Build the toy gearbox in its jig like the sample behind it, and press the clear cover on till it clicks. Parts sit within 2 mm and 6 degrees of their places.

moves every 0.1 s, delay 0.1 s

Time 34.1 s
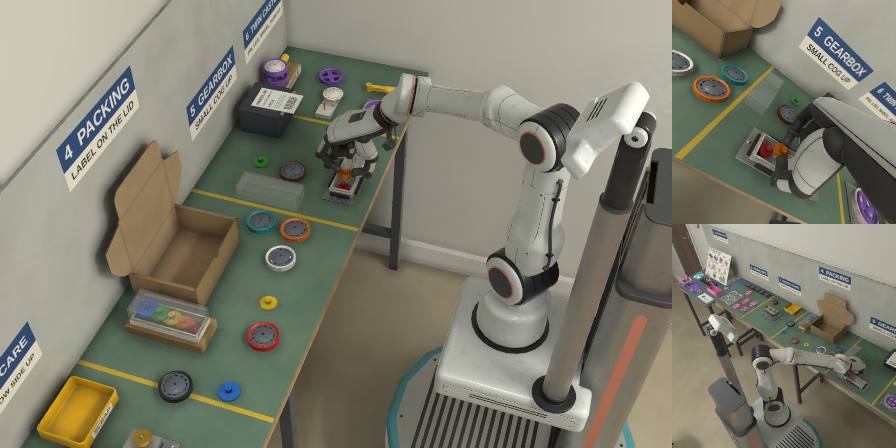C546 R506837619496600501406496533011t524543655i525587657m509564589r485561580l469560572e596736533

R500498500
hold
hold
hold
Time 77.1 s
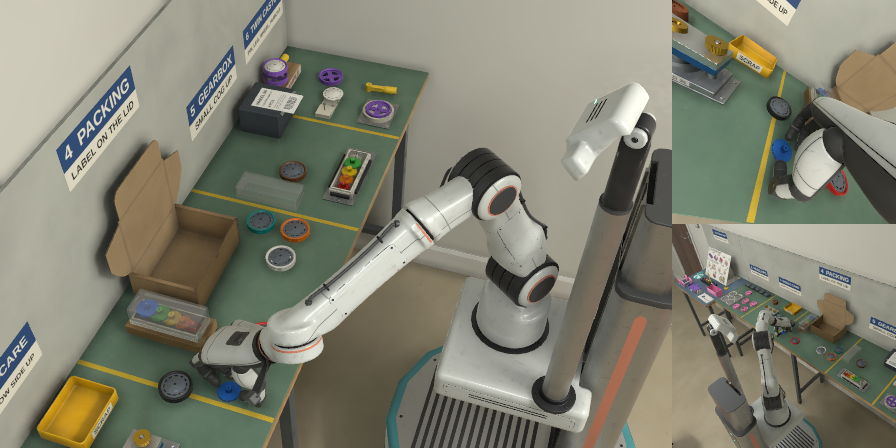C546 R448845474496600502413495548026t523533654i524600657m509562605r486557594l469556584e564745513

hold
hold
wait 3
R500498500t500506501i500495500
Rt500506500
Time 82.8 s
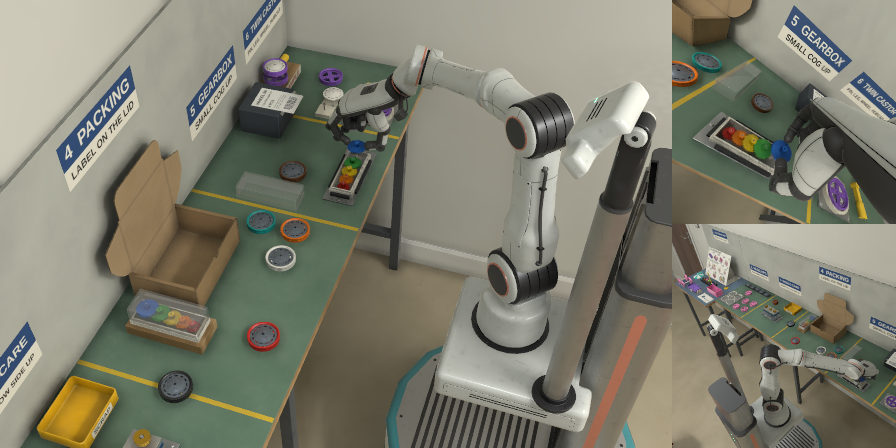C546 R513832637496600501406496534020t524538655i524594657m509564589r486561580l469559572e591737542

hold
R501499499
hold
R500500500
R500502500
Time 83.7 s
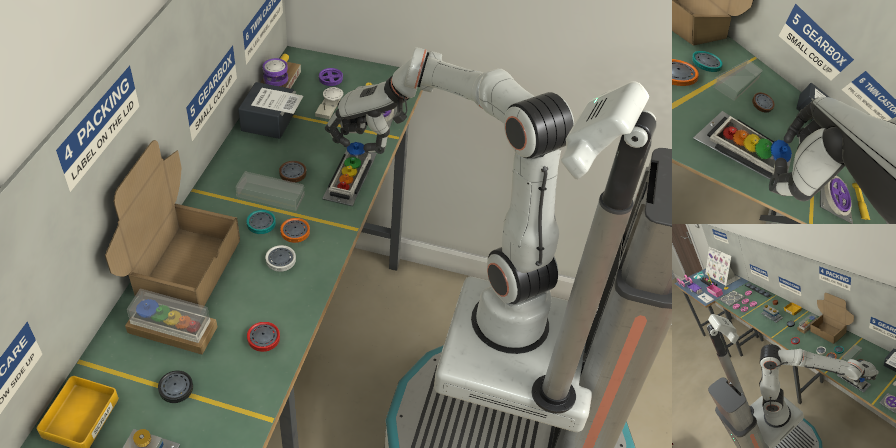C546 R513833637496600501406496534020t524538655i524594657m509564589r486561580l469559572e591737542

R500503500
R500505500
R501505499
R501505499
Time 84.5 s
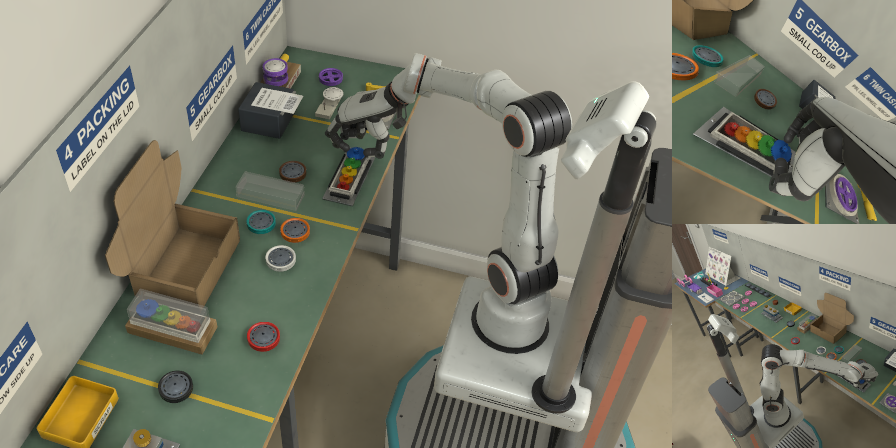C546 R513838637496600501406496534020t524538655i524594657m509564589r486561580l469559572e590737543

hold
Rt502511497i501492496
Rt502508501i500498504m500498505
Rt502493515i499517517m499498534r500499502l500500501
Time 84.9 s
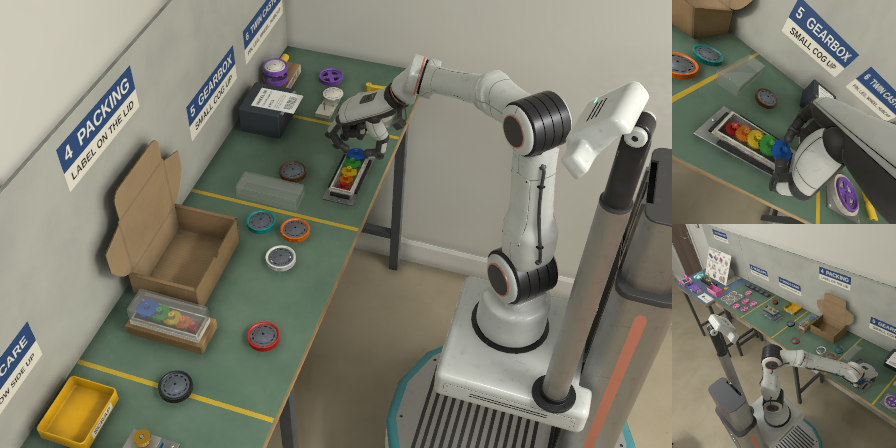C546 R513838637496600501406496534020t524538655i524594657m509564589r486561580l469559572e590737543

R500500500t495468522i502540521m498529574r500498506l501499502
R500503500t497454518i507550514m499565578r500495507l501497507
Rt499457506i507536502m501576551r500498506l501498507
Rt500475498i508515498r500499504l500498505
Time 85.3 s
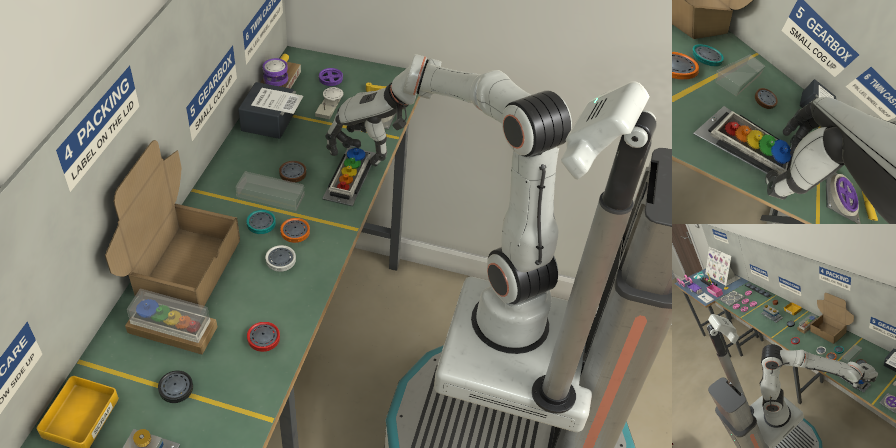C546 R513836637496600502406495534096t521502678i528641679m507597667r486557586l469557577e591737543

Rt500489498m501528502r500500503
Rt499496499i503501500m500517500r500500503l500500502
Rt500504501i501497501m500498500r500500505l501499505
R500493499t500511501i500490501m500487500
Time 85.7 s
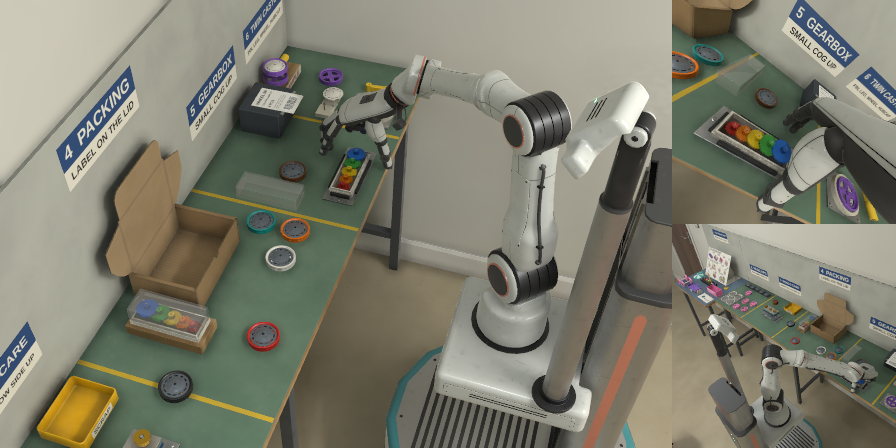C546 R513838637496600501406496534136t521486676i534648677m509645678r486557591l469556582e590737544

R500484499500499500500t500511501i500486501m500488500r500500503
R498481498500494500500t500512500i500489500m500490500
R493484496500487500500t500512500i500489500m500489501
R488488494500482500500t500512500i500489500m500488500
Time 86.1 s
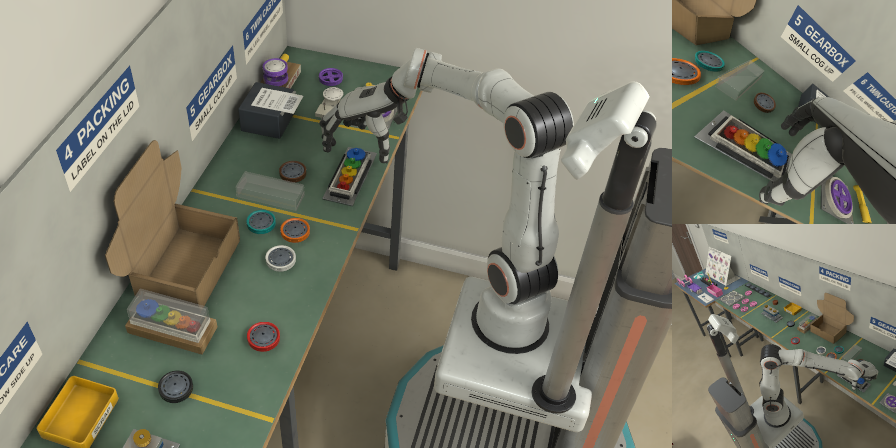C546 R512832636496600501404496528111t522499677i534633678m509630678r486557594l470555585e590737544

R484490492500481500500t500512500i500489500m500488500
R481492490500481500500t500511500i500489500m500489500
R478494488499481500500t500511500i500489500m500495500
R475496486499481500500t500499500i500501500m501500500
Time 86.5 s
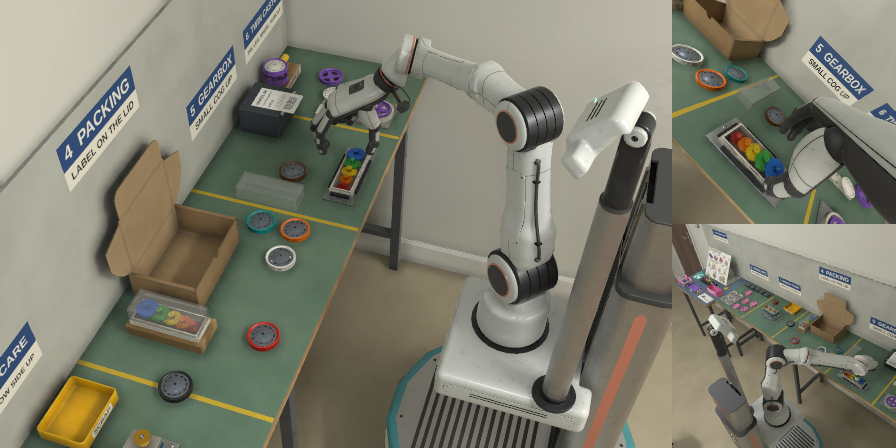C546 R503828632496600500400496495078t522516677i534617678m509614678r486557594l470555585e586739551

R473497486499482500500t500504500i500498500m500496500r500500499l500501499
R471498485500482500500t500501500i500496500m500498500r499500500l501500500
R470499484500481500500t500504500i500496500r500500501
R470500484499481501500t499500500i500500499r500500501
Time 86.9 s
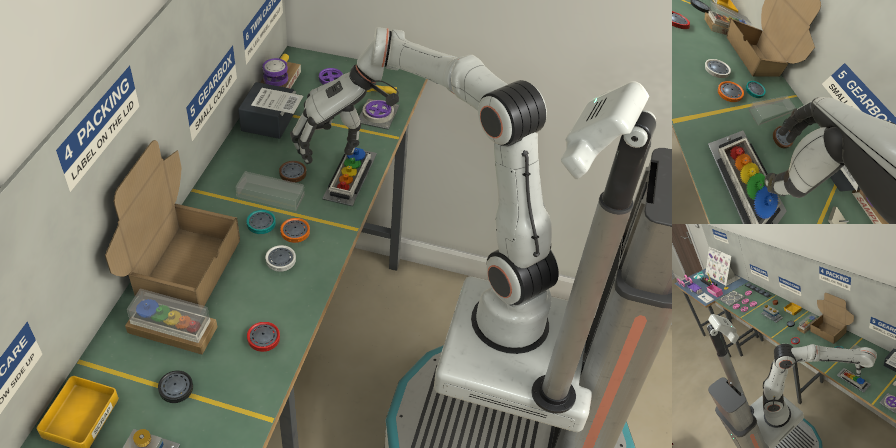C546 R491827626497600500406497467073t522518677i534614678m509612678r486557594l470555585e579742558

R470501484499482501500t500507499i500498499m500497499r500500498l500500499
R469502484499482501500t500502500i500498500m501500500r500500499l500501500
R469502484500482500500t500505500i500496501m500497500r500500499l500500499
R471502485500482500500t500499500i500499500m500502500r500500501l500500501
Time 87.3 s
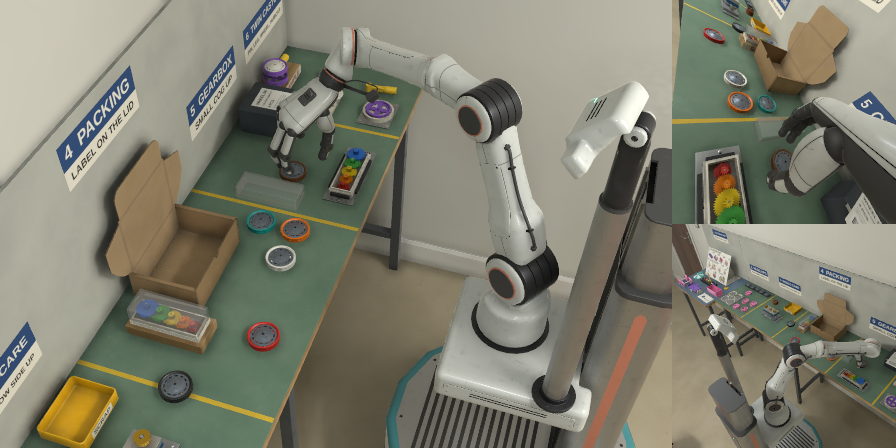C546 R479828620497600498416497445069t521522676i534612678m509611678r486557593l470556584e568747565

R472502485499482501500t500499500
R474502486499481501500i500501500m500502500
R477502487500481500500
R479502489500482500500
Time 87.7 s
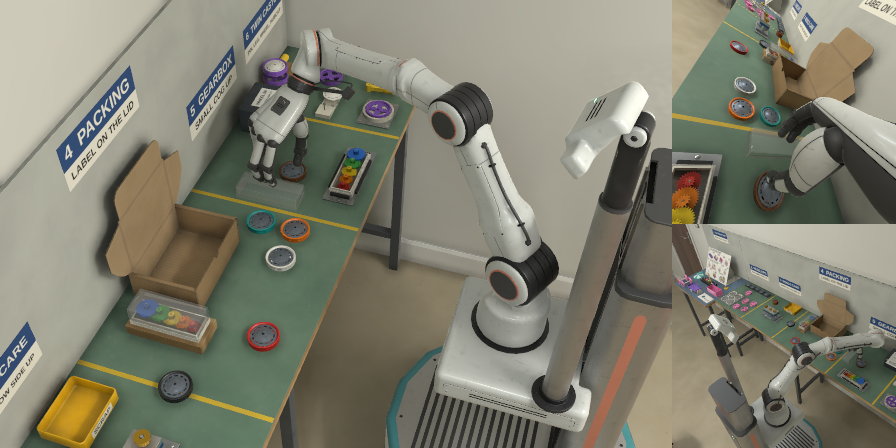C546 R466829613498600498436497424070t521521676i534612678m509612678r486557594l469555585e556756572

R482502490500482500500
R486502492500482500500
R489501493499482500500
R494500497499488500500
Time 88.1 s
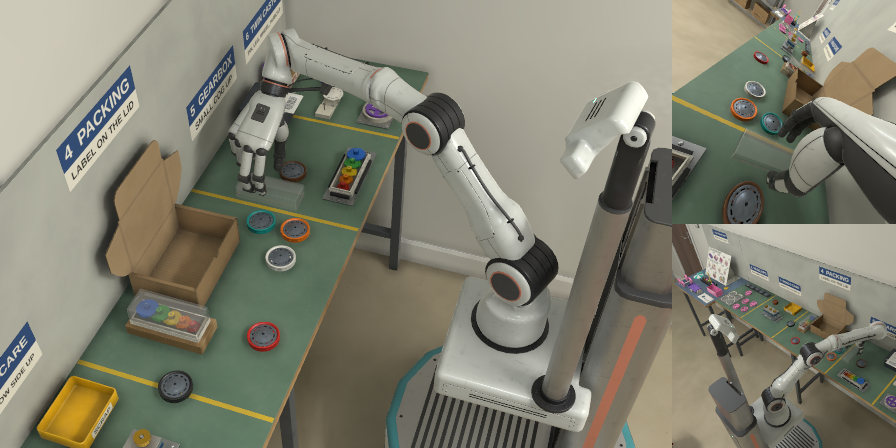C546 R459830610499600498459497409070t521521677i534612678m509612678r486557594l469555585e545767576

R498500499500495500500
hold
hold
hold
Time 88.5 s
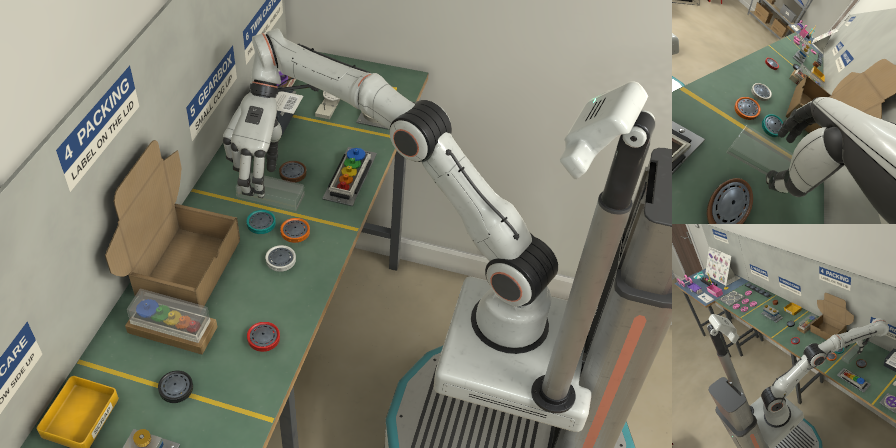C546 R458830609499600497467497406070t521521677i534612678m509612678r486557594l469555585e543769577

hold
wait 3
R501501500t500501500
R500503501t500506500i500497500m500498500r500500499l501500499
R500507501t500502500i500498500r500501500l501500500
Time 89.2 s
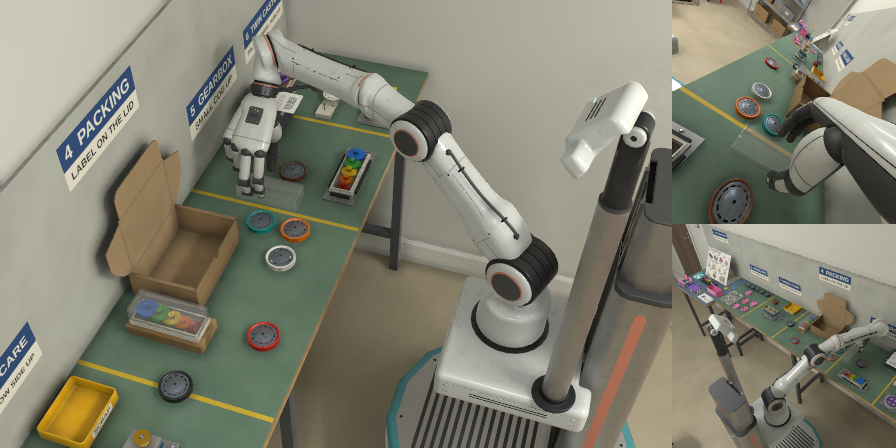C546 R458831610499600497467497406068t521522677i534612678m509612678r486557594l470555585e543769577

R500512501t500505500i500497500m500498500r500500499l501500499
R500514500t500498500i500500499r500500501l500500501
R500513500i500500499l500500501
R501507499i500501500l500500501
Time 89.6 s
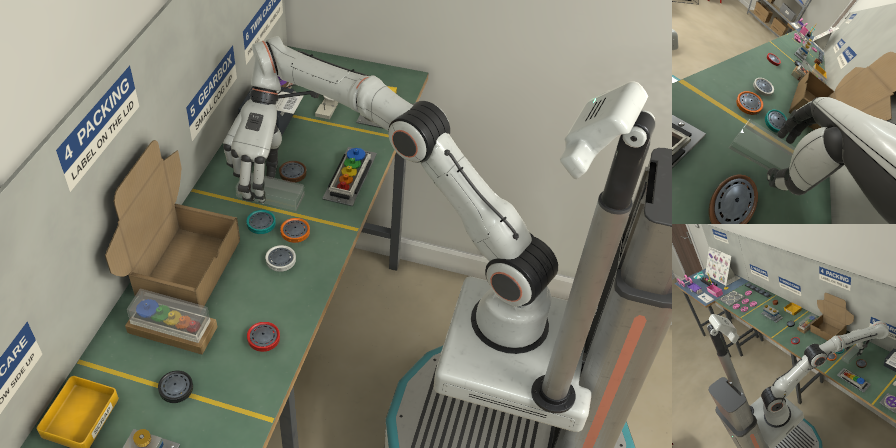C546 R457837610499600497467497406065t521523677i534610677m509610678r486557594l470555585e543770578

Rl500500499
Rl500500499
hold
Rt500505500i500495500m500495500
hold
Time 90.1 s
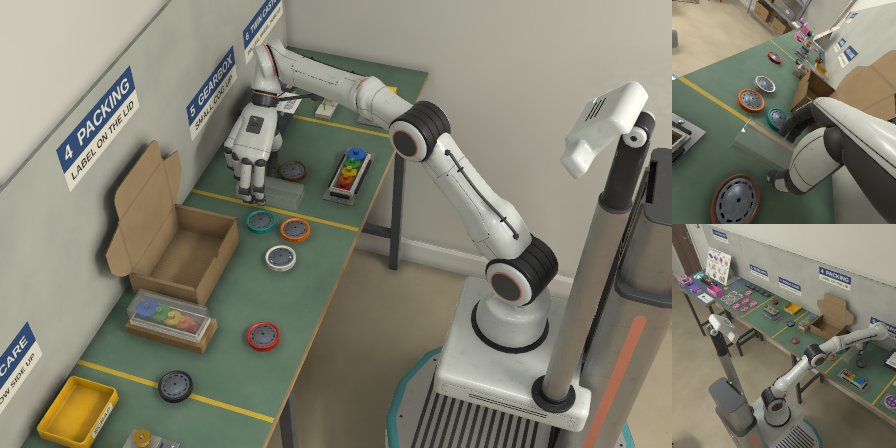C546 R457837610499600497467497406066t521523677i534610678m509610678r486557594l469555585e543770578

Rt500505500i500495500m500495500
Rt500504500i500495500m500495500
Rt500504500i500495500
Rt500499500i500499500m499500500
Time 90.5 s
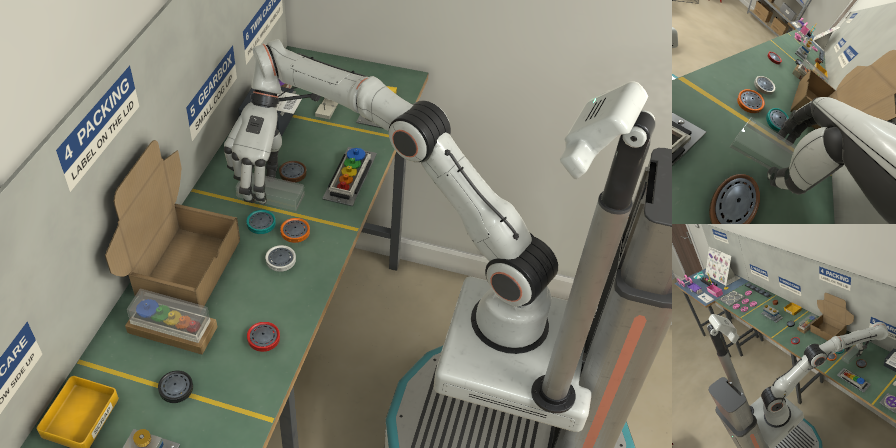C546 R457837610499600497467497406056t521527677i534604678m509604678r486557594l469555585e543770578

Rt501509498i500497499m500497499r500500498l501500499
Rt501519496i499493498m500493497r500500496l501501496
Rt502526495i499489498m500489497r500500496
Ri499488498m500489497r500500496l501501496
Ri499487498m500488497r500500496l501501496
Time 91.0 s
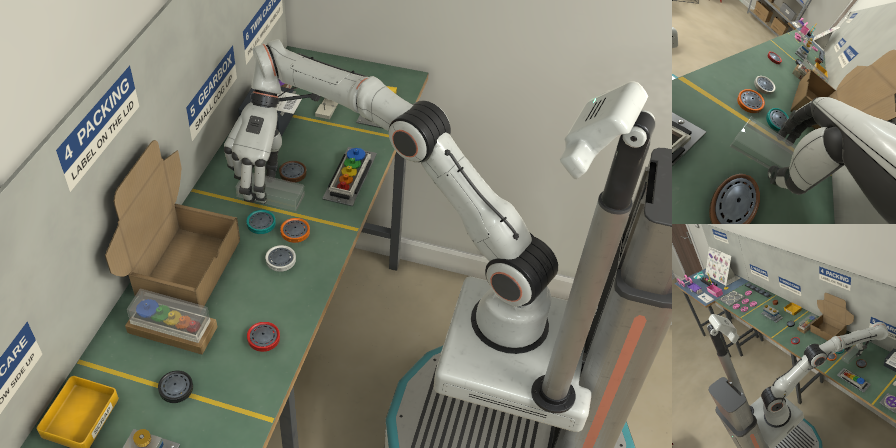C546 R457837610499600497467497406053t522530676i534603678m509604677r486557590l470556581e543770578

Rr500500496
Rr500501496l500501497
Rt501524495m499488497r500501496l500501497
hold
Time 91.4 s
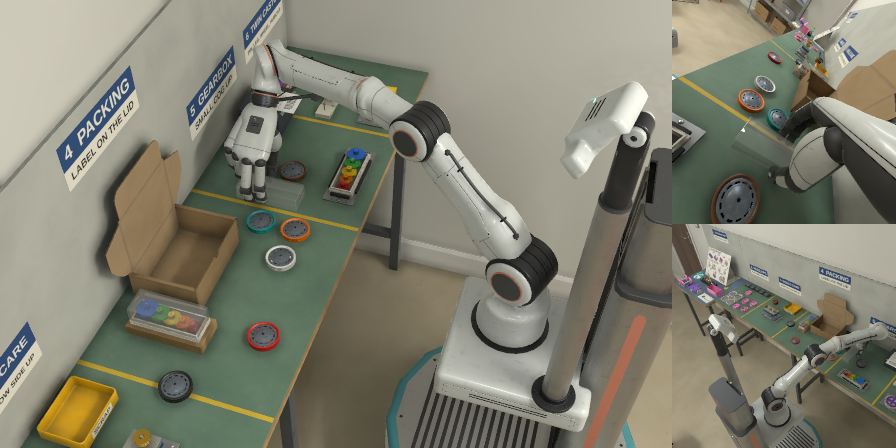C546 R457837610499600497467497406052t522530676i534603678m509603678r486557585l470558577e543770578

R500496500r500501496l500501497
R501490500
R503487500500505500500
R507486501500512500500t502524495r499502498l500501498
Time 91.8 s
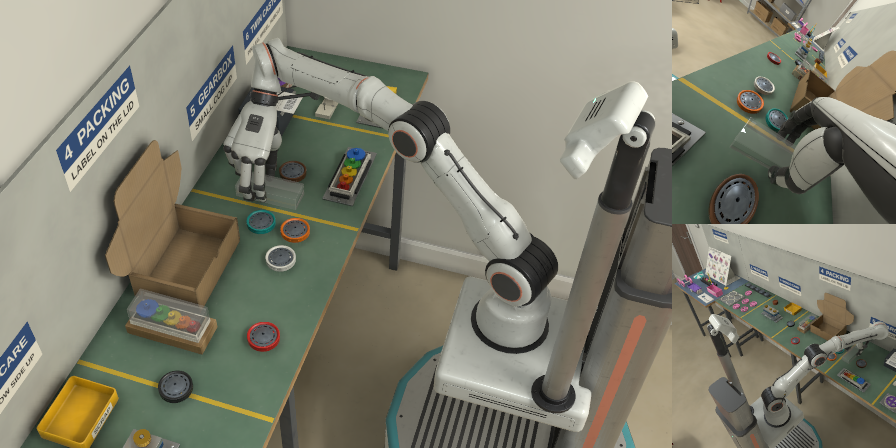C546 R457835610499600497466497406052t521530676i534603678m509603678r486558581l469559574e544768577

R512488503500517500500
R516489505500519500500
R519490506500519500500
R522491507500518501500
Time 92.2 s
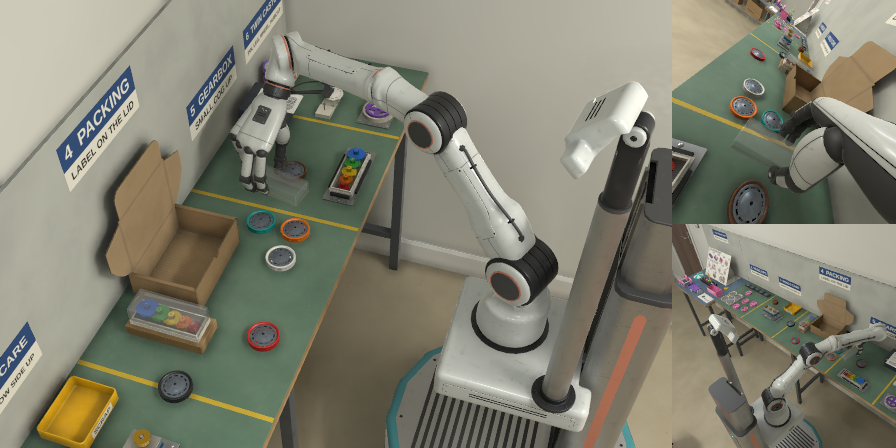C546 R463830612499600497443497418052t521530676i534603678m509603678r486560580l469560572e554757572

R525492508500519501500
R526492509500519500500
R528493509500518500500
R530493510501518500500
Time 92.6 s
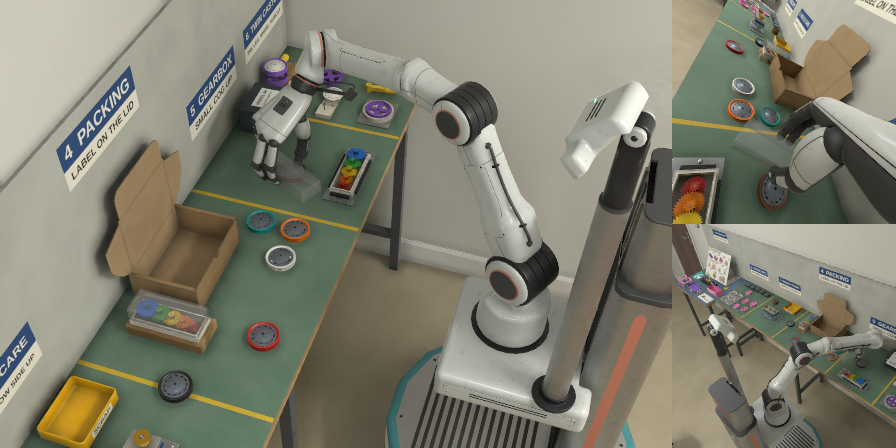C546 R473828615498600497422497437052t521530676i534603678m509603678r486560580l469560572e567748565

R531493510501518500500
R530494510500518500500
R530495510500518500500
R530495510501519499500
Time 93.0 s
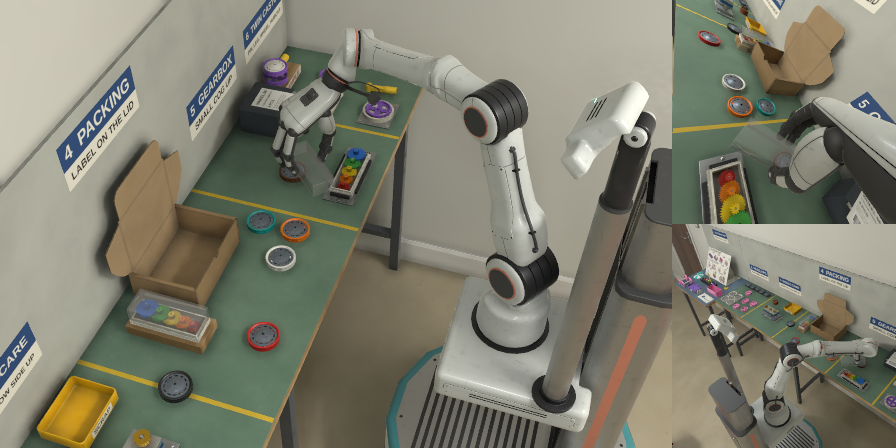C546 R486826620497600498408496462052t521530676i534603678m509603678r486560580l469560572e579741556

R529495509501518499500
R528496509501518500500
R527496509500518500500
R524496507500518499500
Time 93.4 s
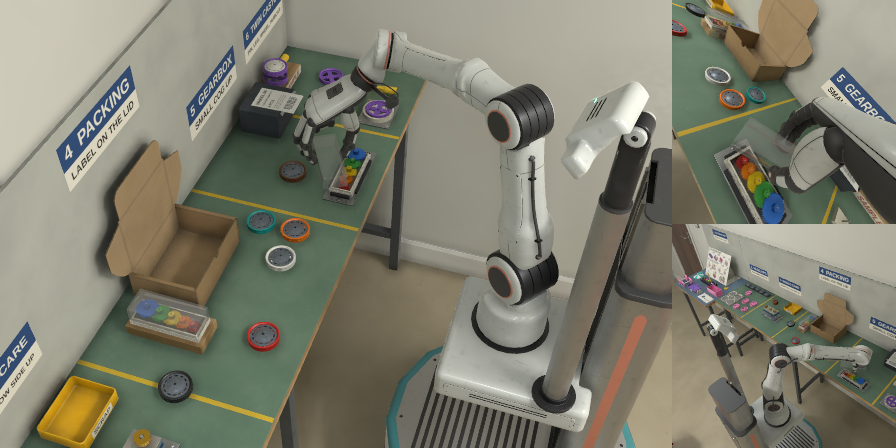C546 R499824624496600499401496490052t521530676i534603678m509603678r486560580l469560572e587738547

R521497507501518499500
R519498506501519499500
R516499505500519499500
R512499503500518499500
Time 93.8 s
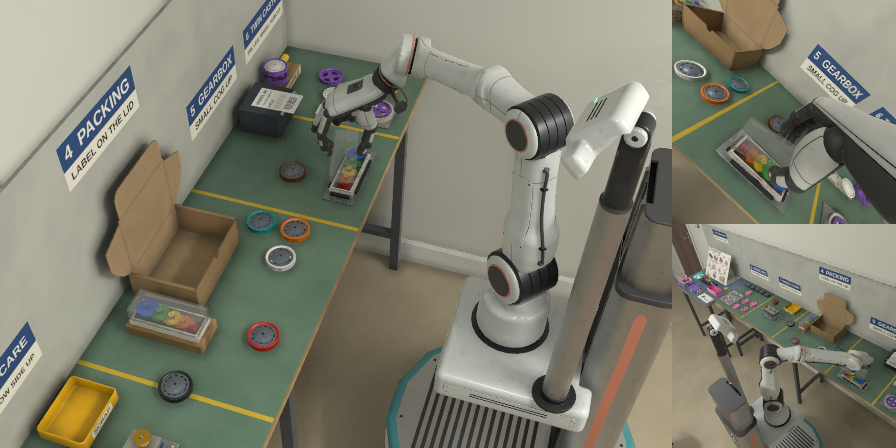C546 R508823628496600500402497519052t521530676i534603678m509603678r486560580l469560572e593737538

R507500502501513499500
R503501500501506500500
hold
hold
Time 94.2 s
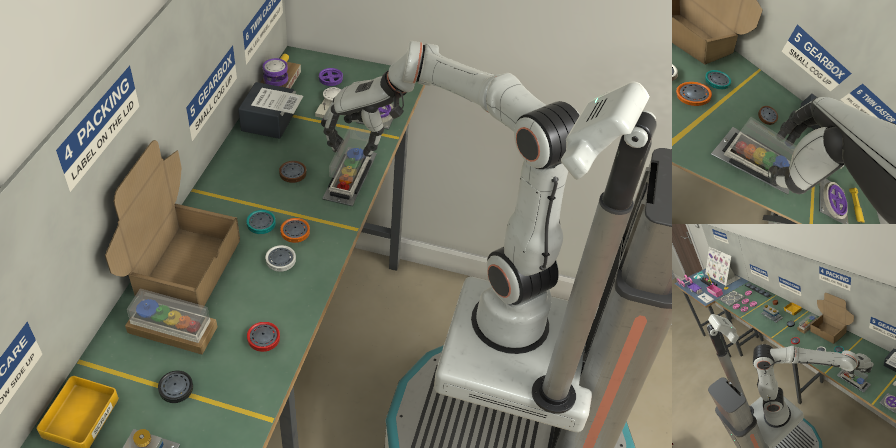C546 R510824629497600501406497534052t521530676i534603678m509603678r486560580l469560572e595737534

hold
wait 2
R499500499
hold
hold
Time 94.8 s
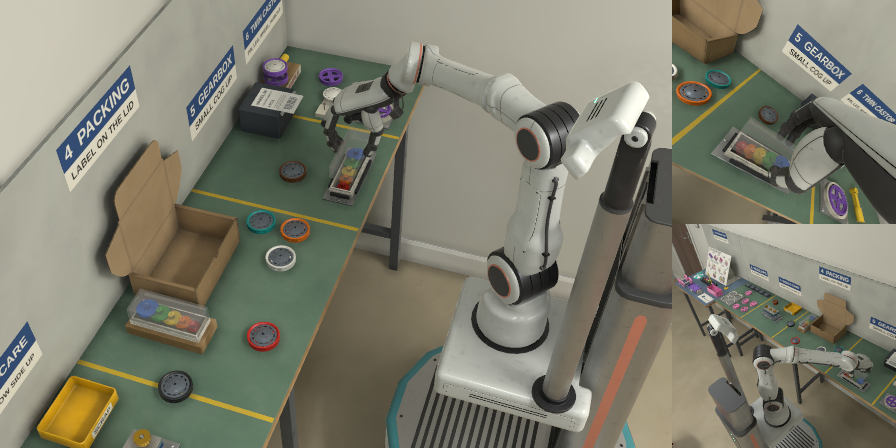C546 R510824628497600501406497534052t521530676i534603678m509603678r486560580l469560572e595737534

hold
R500508500
R500517500
R500519500
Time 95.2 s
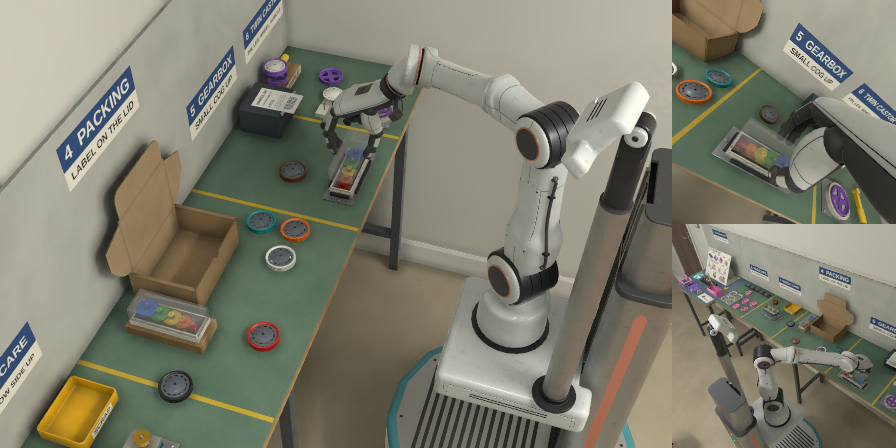C546 R510828628497600501406497534052t521530676i534603678m509603678r486560580l469560572e594737535

R501514500
R501509500
R500504500
R500503500
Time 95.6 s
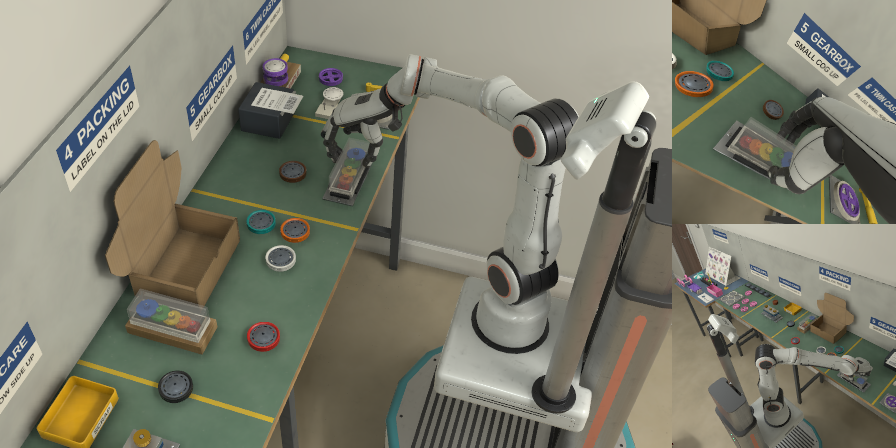C546 R510832628497600501406497534052t521530676i534603678m509603678r486560580l469560572e593737537

R500503499
hold
hold
R501504500
R501507500
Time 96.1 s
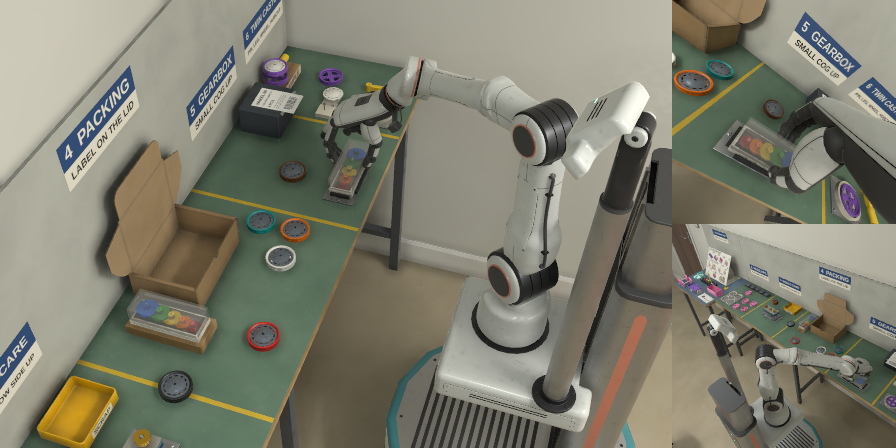C546 R510833628497600501406496534052t521530676i534603678m509603678r486560580l469560572e593737537

R501509500
R500512499
R500514499
R501516500
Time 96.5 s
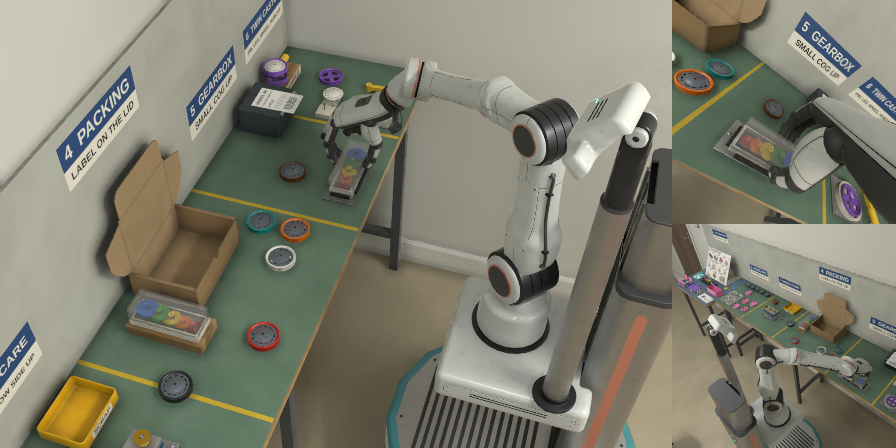C546 R510833628496600501406496534052t521529676i534602678m509603677r486560580l469560572e593737537

R501516500
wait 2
R501510500
R501504499
R501501499
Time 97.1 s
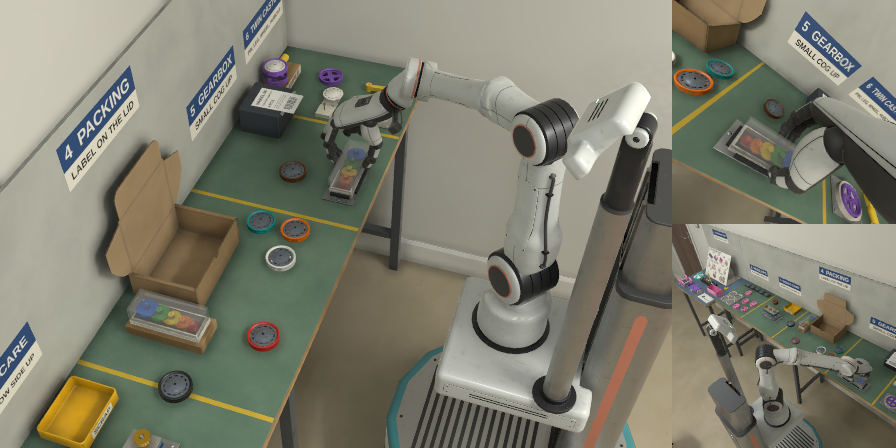C546 R510833628497600501406496534052t521529676i534603678m509603677r486560580l469560572e593737537

R501498500t501519497i499491499m500491498r500501499
R501497500t500506499i500497499m500497499r500501500
Rt500499500i500501500m500500499r500499500
Rt500499500m500501500r500499500
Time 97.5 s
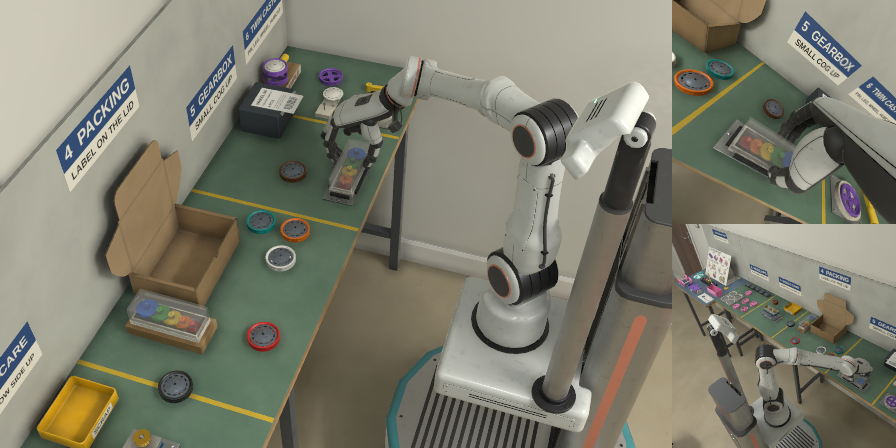C546 R510833628497600501406497534054t521528676i534603678m509604678r486560579l469560572e593737537

Rt500499500i500502500m500502500
Rt500499500i500502500m500502500
Rt500495500i500507500m500506500r500500502l500499502
Rt500494500i500506500r500499505l501496504
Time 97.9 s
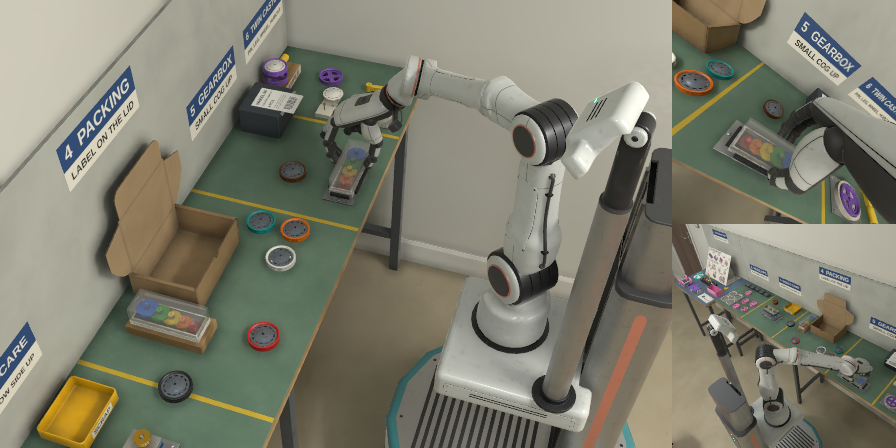C546 R510833628497600501406497534058t521526677i534606678m509606677r486559580l469560572e593737537

Rt500496500l500498506
Rr500498509l501497505
Rl501499507
Rr500499506
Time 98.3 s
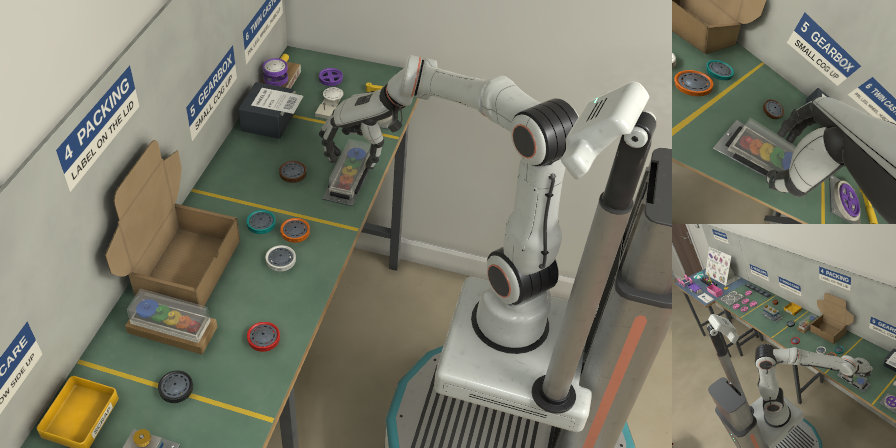C546 R510833628497600501406497534068t521521677i534611678m509611678r486557588l469556578e593737537

R500497499r500500503l501500505
R501487499r500500503
R503474499
R510462496
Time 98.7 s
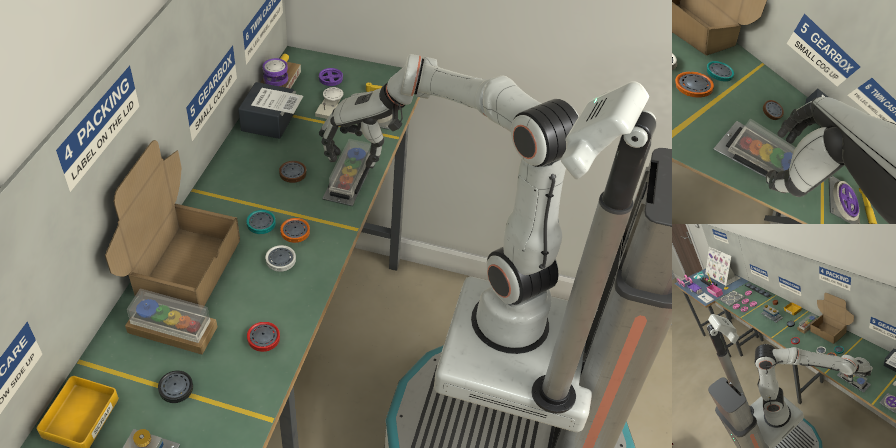C546 R510829628497600501406497534068t521521677i534611678m509611678r486557593l470555584e595737535

R516458494
R516464494
R512475496
R506488498
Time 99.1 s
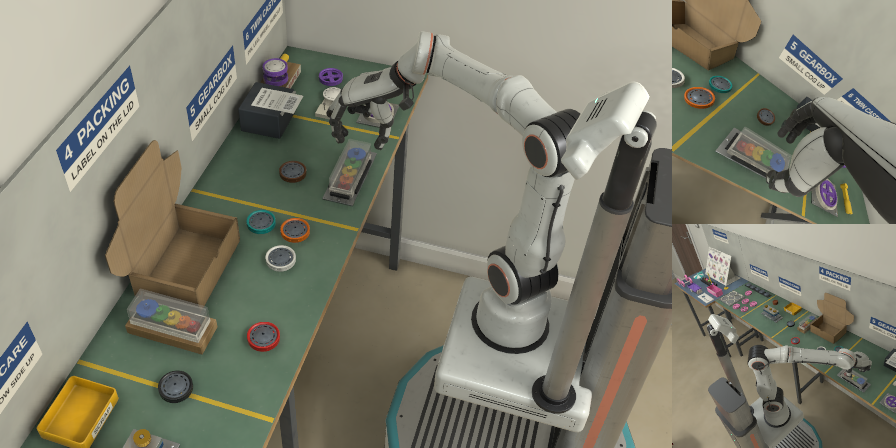C546 R516813626496600501406496534068t521521677i534611678m509611678r486557593l470555584e598737527

R502496499
hold
hold
hold
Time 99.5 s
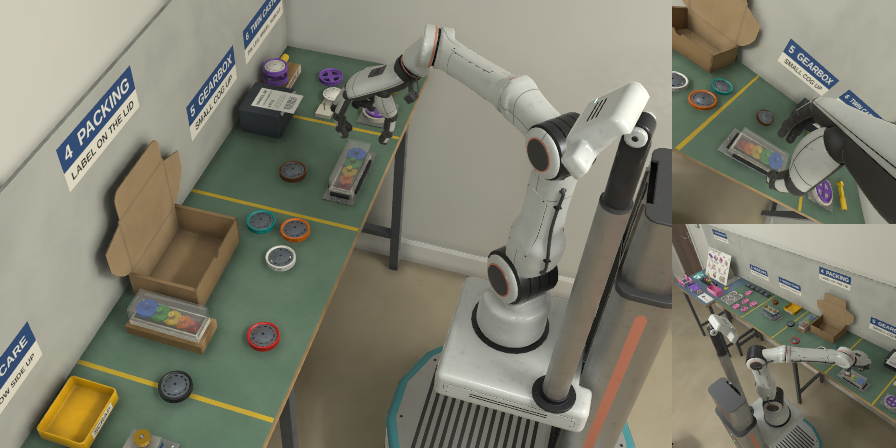C546 R517811626497600501406497534068t521521677i534611678m509611678r486557593l470555584e598737527

hold
hold
hold
hold
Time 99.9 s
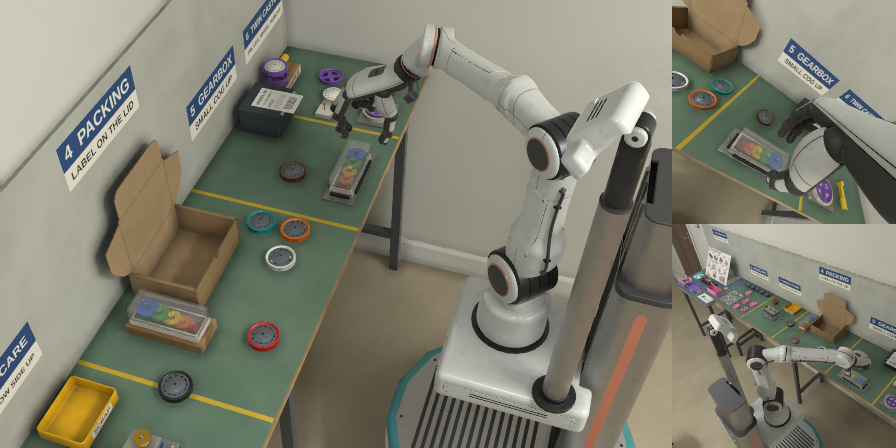C546 R517811626497600501406497534068t521521677i534611678m509611678r486557593l470555584e598737527

hold
hold
hold
hold
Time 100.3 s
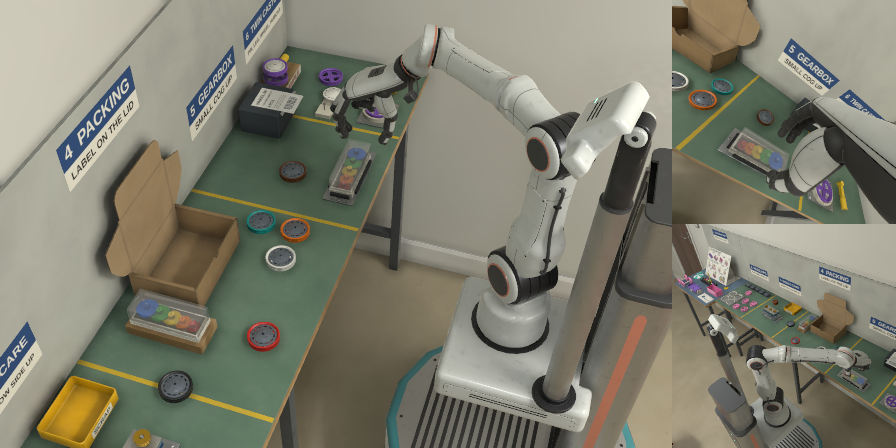C546 R517811626497600501406497534068t521521677i534611678m509611678r486557593l470555584e598737527

done
